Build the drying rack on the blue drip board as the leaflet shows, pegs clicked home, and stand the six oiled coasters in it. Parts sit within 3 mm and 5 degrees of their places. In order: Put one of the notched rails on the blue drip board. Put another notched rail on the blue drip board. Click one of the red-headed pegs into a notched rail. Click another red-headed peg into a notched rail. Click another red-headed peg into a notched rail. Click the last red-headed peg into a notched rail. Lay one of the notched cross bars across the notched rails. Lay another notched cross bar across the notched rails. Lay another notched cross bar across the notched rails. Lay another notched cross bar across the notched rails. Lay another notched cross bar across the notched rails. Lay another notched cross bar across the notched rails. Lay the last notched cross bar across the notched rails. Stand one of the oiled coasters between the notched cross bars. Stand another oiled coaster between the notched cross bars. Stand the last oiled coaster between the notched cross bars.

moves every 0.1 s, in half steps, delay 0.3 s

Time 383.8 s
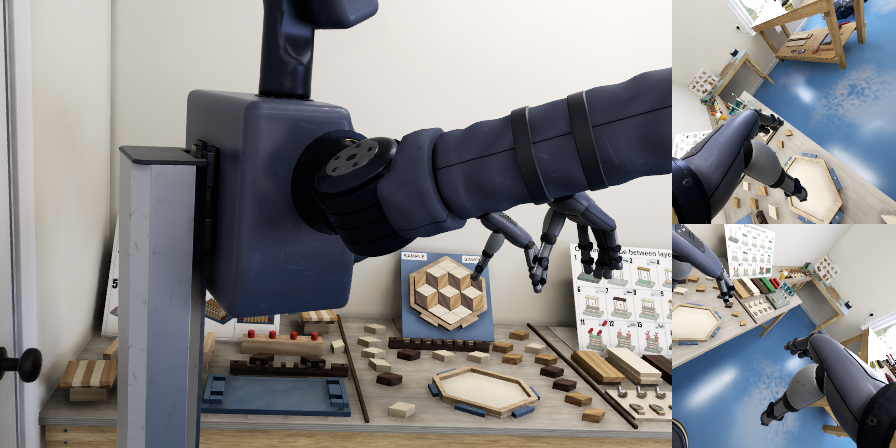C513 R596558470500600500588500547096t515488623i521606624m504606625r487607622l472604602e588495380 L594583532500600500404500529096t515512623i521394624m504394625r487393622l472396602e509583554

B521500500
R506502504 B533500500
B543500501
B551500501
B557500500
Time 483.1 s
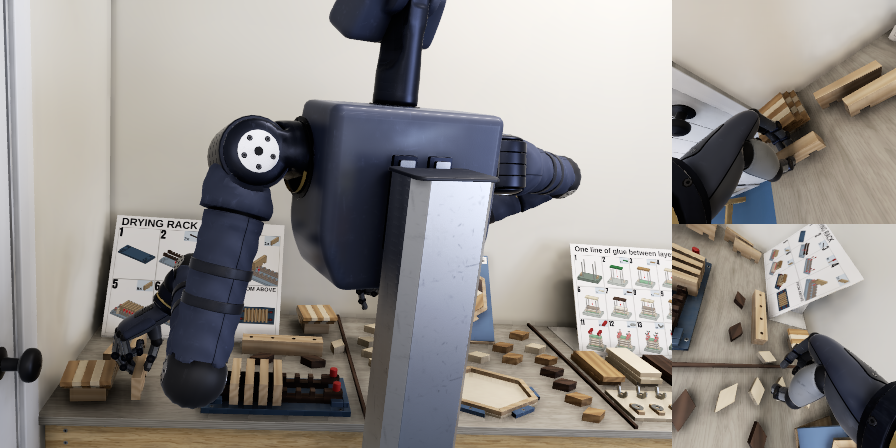C513 R535623591500600500408500538015t515526624i515568626m506543574r490540566l479539559e628537586 L418639525504600499598496519012t515469624i524442625m506442625r490459561l479460555e463605452

L538460526496564486500e448484498
L542462524496564488500e440478498
L544466522496564488500r500499498l500499499e446478502
L546468520498564490500e456482506
L550470520498564492500
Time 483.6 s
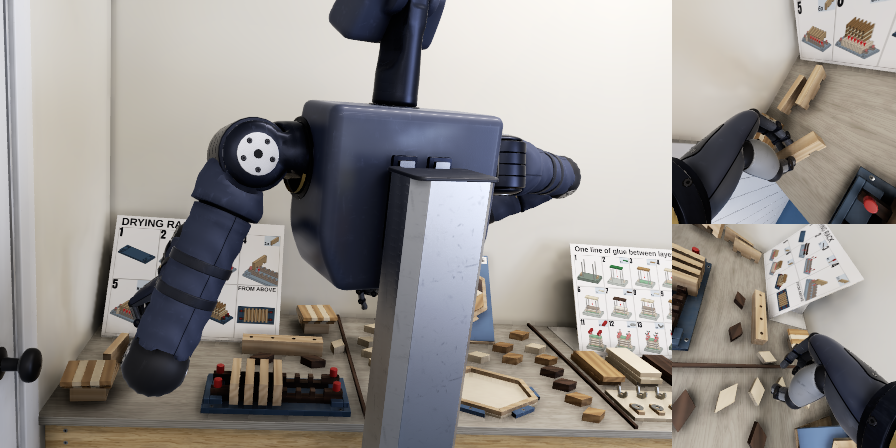C513 R534623591500600500408500538015t515526624i515568626m506543574r490540566l479539559e628537586 L427627533515598488591482462012t515469624i524442625m506442625r490459557l478459552e448602452

L552470518498564492500
L554472516500564492500
L556474514500564494500
L556478510502564494500
L556480510502564494500
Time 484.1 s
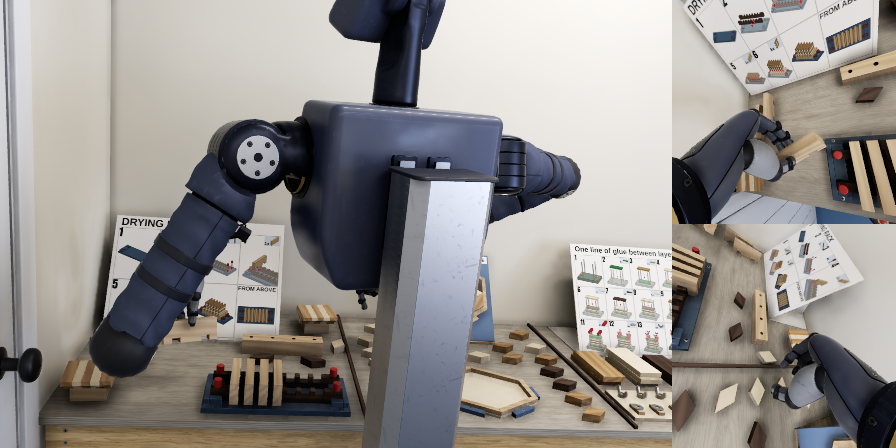C513 R534623591500600500408500538015t515526624i515568626m506543574r490540566l479539559e628537586 L440619538511597477550474417012t515469624i524442625m506442625r490458556l478458551e436597455

L558480508502564494500
L560482508504564494500
L562486506504564494500
L562490504504564494500
L564494502506564492500
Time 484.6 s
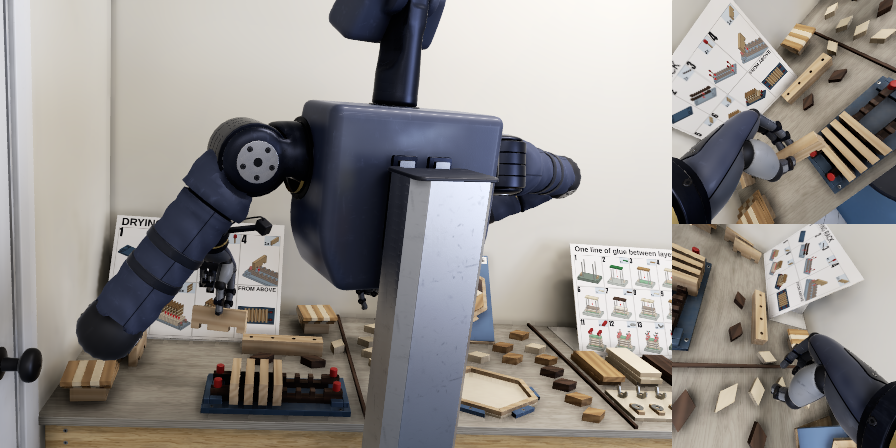C513 R534623591500600500408500538015t515526624i515568626m506543574r490540566l479539559e628537586 L456613540499597474490474404012t515469624i524442625m506442625r490458556l478458551e428594462

L564500498508564492500
L564506494508564490500e508506520
L564512492510562490500
L564524488510562488500
L562540482510562488500
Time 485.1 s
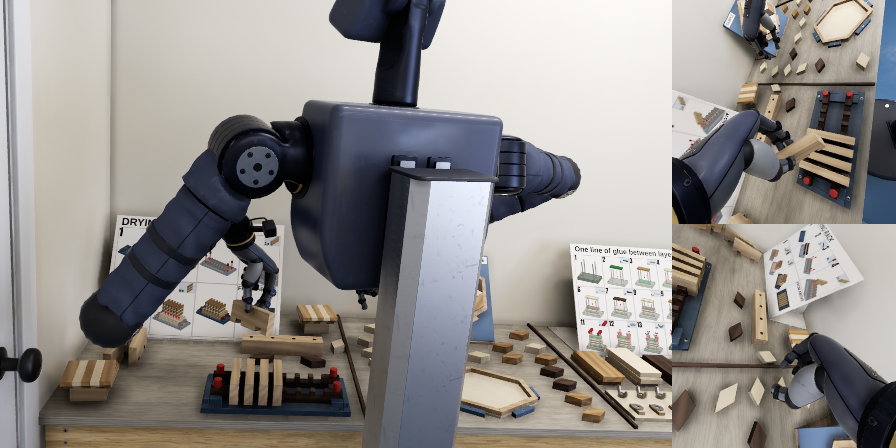C513 R534623591500600500408500538015t515526624i515568626m506543574r490540566l479539559e628537586 L473611541491598483434481427012t515469624i524442625m506442625r490458556l478458551e426594470

L558562476512558486500
L550578470510550486500
L530574472506532490500e512506468
L512556482504516494500e510504472
L504532490
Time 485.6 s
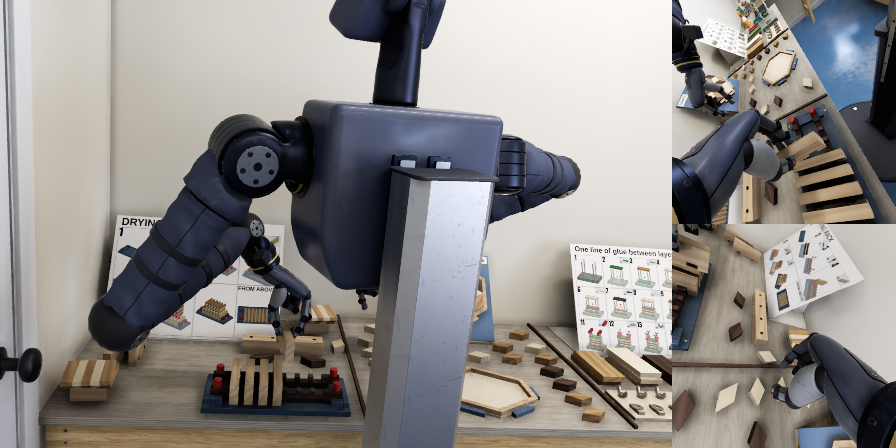C513 R535623591500600500408500538015t515526624i515568626m506543574r490540566l479539559e628537586 L490623537496600497403496475012t515469624i524442625m506442625r490458556l478458551e428596472

L502512496500502498500
hold
L500500502
hold
hold
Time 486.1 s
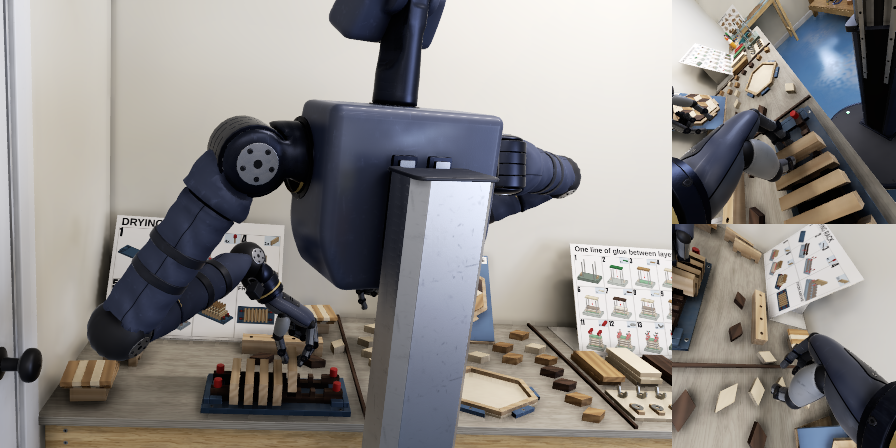C513 R534623591500600500408500538015t515526624i515568626m506543574r490540566l479539559e628537586 L493634533500600500401500487012t515469624i524442625m506442625r490458556l478458551e430596466

hold
L500504500498498504500
L502512500498494508500
L502518500
L500520498
L500516498
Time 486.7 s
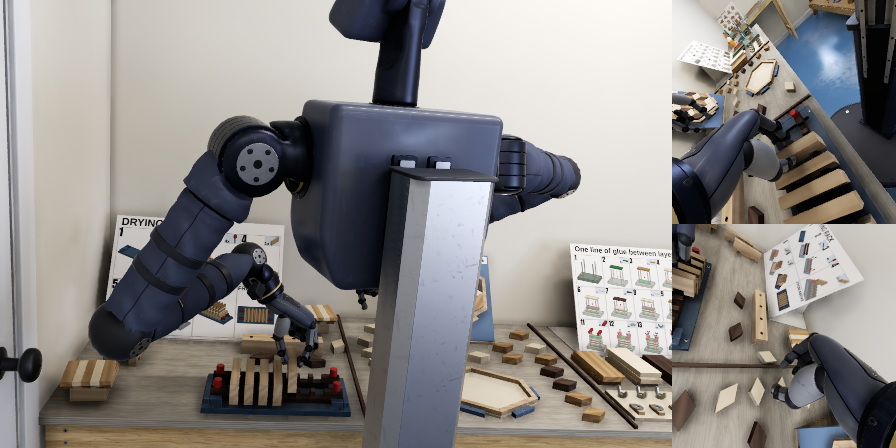C513 R534623591500600500408500538015t515526624i515568626m506543574r490540566l479539559e628537586 L493635534498600499401498486012t515469624i524442625m506442625r490458556l478458551e431597467

L500510500
L500506502
L500504502500500502500
L502504500498500506500
L504504500498500508500
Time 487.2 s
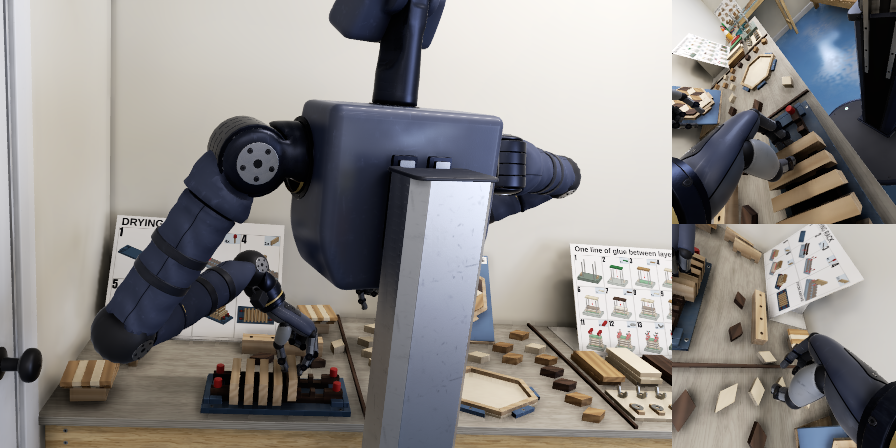C513 R534623591500600500408500538015t515526624i515568626m506543574r490540566l479539559e628537586 L494639534497600499401497484012t515469624i524442625m506442625r490458556l478458551e432597466

L504506500500500506500
L502504500500500504500
hold
L500502500
hold
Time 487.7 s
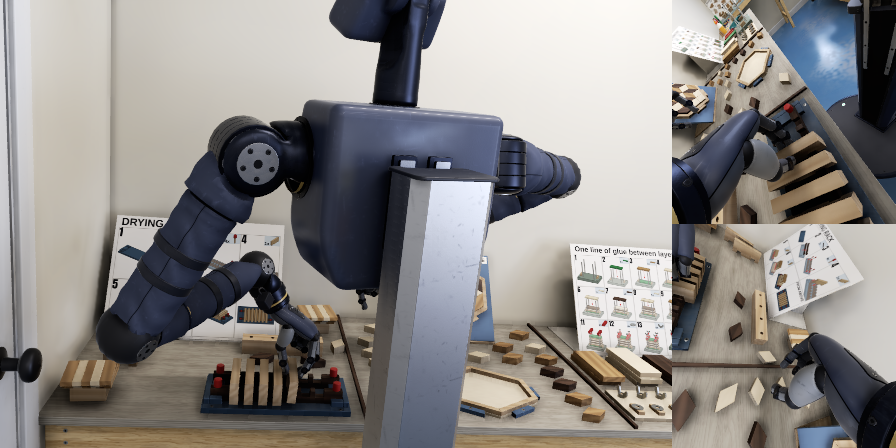C513 R535623591500600500408500538015t515526624i515568626m506543574r490540566l479539559e628537586 L494640534492600498402492484012t515469624i524442625m506441625r490458556l478458551e433598467

hold
L500498500t502487496i498507498m500506498r500499500
Lt501495499i499502499m500502499
L500496500t500501500i500499500m500499500r500501500
L500492500t500502500i500498500m500498500r500501500
L498478500500492500500t500503500i500497500m500497500
L492464502500482500500t500499500i500501500m500500499
